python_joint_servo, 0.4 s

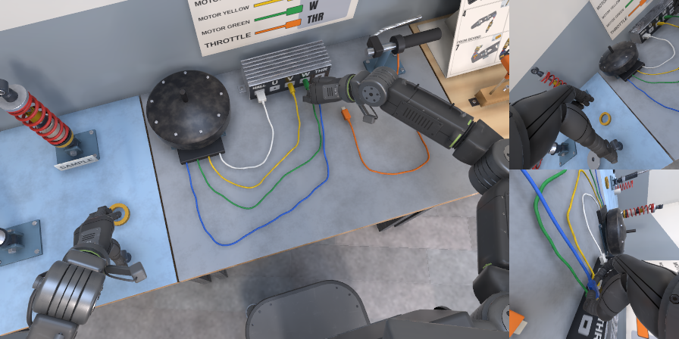R joints 70 40 -77 76 91 -37 -70, 669 -158 830, 58 -5 -81, 10 99 1, 3, tips 15 27 90, 16 49 92, 5 37 55, -8 35 49, -18 34 45. L joints 134 97 -111 135 80 -81 39, 392 346 1003, 0 0 -100, -100 0 0, 81, tips 13 10 103, 18 -89 104, 3 -90 105, -11 -90 102, -24 -88 86. Torso joints 629. Base. Camera 215 116 1678, 33 -7 -94, -28 -96 -3
right.servo_j([1.223, 0.705, -1.347, 1.322, 1.595, -0.654, -1.225])
right.gripper.move(0.003)
right.move_thumb(0.015, 0.027, 0.090)
right.move_index(0.016, 0.049, 0.092)
right.move_middle(0.005, 0.037, 0.055)
right.move_ring(-0.008, 0.035, 0.049)
right.move_little(-0.018, 0.034, 0.045)
left.servo_j([2.347, 1.687, -1.934, 2.358, 1.392, -1.419, 0.688])
left.gripper.move(0.081)
left.move_thumb(0.013, 0.010, 0.103)
left.move_index(0.018, -0.089, 0.104)
left.move_middle(0.003, -0.090, 0.105)
left.move_ring(-0.011, -0.090, 0.102)
left.move_little(-0.024, -0.088, 0.086)
torso.move(0.629)
base.move(0.000, 0.000, 0.000)

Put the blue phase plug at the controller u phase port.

right.servo_j([1.244, 0.463, -1.352, 1.113, 1.653, -0.680, -1.346])
right.gripper.move(0.000)
right.move_thumb(0.016, 0.034, 0.087)
right.move_index(0.017, 0.042, 0.088)
right.move_middle(0.005, 0.038, 0.053)
right.move_ring(-0.008, 0.036, 0.048)
right.move_little(-0.018, 0.035, 0.043)
left.servo_j([2.347, 1.688, -1.934, 2.359, 1.392, -1.419, 0.688])
